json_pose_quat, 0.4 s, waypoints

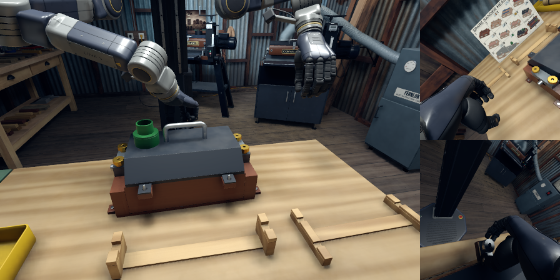R 334 -4 104, 3 0 -100, -77 64 -2, 32, tips 15 23 125, 24 71 125, 7 70 125, -10 41 64, -21 39 59. L 427 315 235, 1 0 -100, -99 14 -1, 34, tips 15 -23 124, 21 -71 125, 4 -71 125, -12 -72 121, -28 -74 110. Base. Camera 936 -27 397, -86 16 -48, 19 98 0
{"right": {"position": [0.334, -0.004, 0.104], "rotation": [0.012, -0.425, 0.905, -0.006], "gripper": 0.032, "thumb": [0.015, 0.023, 0.125], "index": [0.024, 0.071, 0.125], "middle": [0.007, 0.070, 0.125], "ring": [-0.010, 0.041, 0.064], "little": [-0.021, 0.039, 0.059]}, "left": {"position": [0.427, 0.315, 0.235], "rotation": [0.002, -0.654, 0.756, -0.002], "gripper": 0.034, "thumb": [0.015, -0.023, 0.124], "index": [0.021, -0.071, 0.125], "middle": [0.004, -0.071, 0.125], "ring": [-0.012, -0.072, 0.121], "little": [-0.028, -0.074, 0.110]}, "base": [0.000, 0.000, 0.000]}

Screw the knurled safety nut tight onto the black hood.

{"right": {"position": [0.334, -0.003, 0.104], "rotation": [0.009, -0.775, 0.631, -0.004], "middle": [0.006, 0.071, 0.125], "ring": [-0.010, 0.041, 0.065], "little": [-0.021, 0.039, 0.060]}, "left": {"position": [0.427, 0.316, 0.235], "rotation": [0.001, -0.654, 0.756, -0.003], "gripper": 0.033, "thumb": [0.015, -0.022, 0.124], "middle": [0.005, -0.071, 0.125]}}
